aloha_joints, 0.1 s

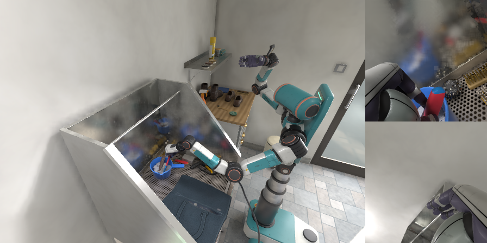R joints 104 43 -27 117 -99 67 -46, 370 -61 1549, 6 99 14, 100 -5 -7, 93, tips 15 -10 122, 21 103 119, 4 105 123, -13 105 119, -28 101 98. L joints 53 24 -11 71 20 -71 10, 733 335 947, 18 1 -98, -97 -13 -18, 0, tips 15 -39 122, 16 -60 122, 7 -33 70, -8 -29 64, -17 -31 56. Torso joints 383. Camera 249 1097 1802, 38 -75 -54, -90 -44 -1
[0.929, 0.418, -0.193, 1.238, 0.348, -1.232, 0.166, 0.00, 0.015, -0.039, 0.122, 0.016, -0.060, 0.122, 0.007, -0.033, 0.070, -0.008, -0.029, 0.064, -0.017, -0.031, 0.056, 1.821, 0.751, -0.471, 2.039, -1.733, 1.176, -0.805, 1.00, 0.015, -0.010, 0.122, 0.021, 0.103, 0.119, 0.004, 0.105, 0.123, -0.013, 0.105, 0.119, -0.028, 0.101, 0.098, 0.383]

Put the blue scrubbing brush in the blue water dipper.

[0.913, 0.415, -0.192, 1.228, 0.347, -1.205, 0.164, 0.00, 0.017, -0.054, 0.117, 0.017, -0.049, 0.119, 0.007, -0.033, 0.070, -0.009, -0.029, 0.063, -0.017, -0.031, 0.056, 1.821, 0.751, -0.471, 2.039, -1.733, 1.175, -0.805, 1.00, 0.015, -0.010, 0.122, 0.021, 0.103, 0.119, 0.004, 0.105, 0.123, -0.013, 0.105, 0.119, -0.028, 0.101, 0.098, 0.383]
